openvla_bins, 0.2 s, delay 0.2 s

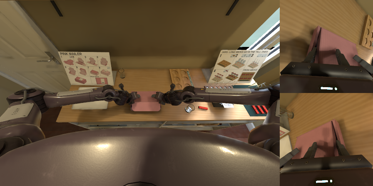R 130 36 718, -32 3 95, 89 37 28, 61. L -38 36 717, 32 4 95, 88 -37 -28, 61. Base. Head 0 60. Camera 761, 0 -49 -87

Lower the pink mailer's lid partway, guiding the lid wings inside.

139 123 119 124 128 129 140 118 123 118 124 127 128 139 128 128 128 128 128
